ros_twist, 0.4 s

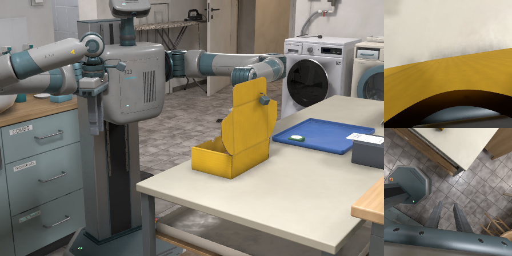R 411 -368 143, 0 0 -100, 64 -77 0, 35. L 631 66 18, 5 1 -100, 21 -98 0, 25. Base. Camera 1721 -1120 570, -73 63 -28, 66 75 0

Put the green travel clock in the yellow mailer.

right_twist: {linear: {x: 0.000, y: 0.000, z: 0.000}, angular: {x: 0.00, y: 0.00, z: 0.00}}
right_gripper: {position: 0.035}
left_twist: {linear: {x: 0.000, y: 0.000, z: 0.000}, angular: {x: 0.00, y: 0.00, z: 0.00}}
left_gripper: {position: 0.040}
cmd_vel: {linear: {x: 0.000, y: 0.000}, angular: {z: 0.000}}
